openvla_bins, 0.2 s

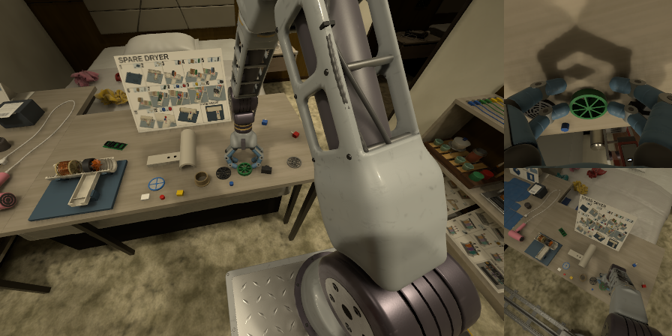R -28 -13 721, 0 78 63, 100 -2 1, 51, tips 19 -33 133, 18 34 133, -18 33 133, -18 -33 133. Base. Camera 559, 0 -63 -78

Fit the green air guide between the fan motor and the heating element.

128 129 129 128 128 128 88 128 128 128 128 127 127 128 127 128 128 130 127 128 128 128
